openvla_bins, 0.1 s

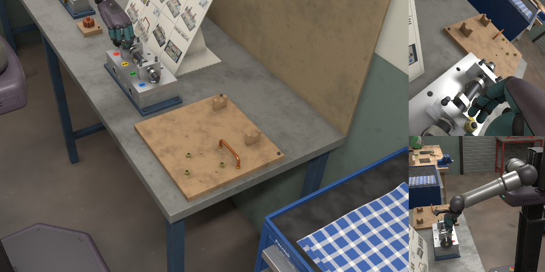R -256 -295 1546, -3 73 69, 68 52 -52, 20, tips 15 29 124, 24 65 125, 6 64 125, -10 40 66, -22 39 60. Base. Camera 971, 3 -73 -69

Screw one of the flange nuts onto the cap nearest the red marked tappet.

128 128 128 128 128 128 39 128 131 128 128 126 128 128 124 128 128 128 128 128 128 128 128 128 128
